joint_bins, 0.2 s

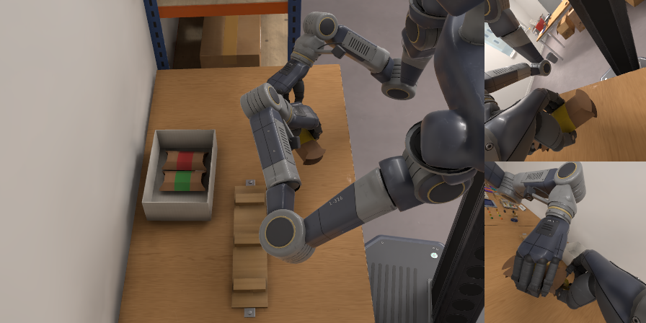R joints 65 26 -60 118 67 -87 -14, 394 -105 902, -6 40 -92, 71 66 24, 13, tips 16 28 124, 15 66 125, 7 45 62, -10 43 56, -22 42 51. L joints 17 65 -75 90 97 -85 -75, 355 -52 875, 10 -13 -99, 78 62 0, 39, tips 16 -21 124, 21 -78 125, 4 -71 124, -13 -77 121, -28 -82 109. Torso joints 514. Base. Camera 249 951 1993, 16 -63 -76, -98 -19 -5

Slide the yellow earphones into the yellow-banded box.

128 128 128 128 128 128 128 57 128 124 128 128 133 128 128 127 132 128 126 131 127 127 131 128 128 128 128 128 128 128 64 128 128 128 128 128 128 128 128 128 128 128 128 128 128 128 128 128 128 128
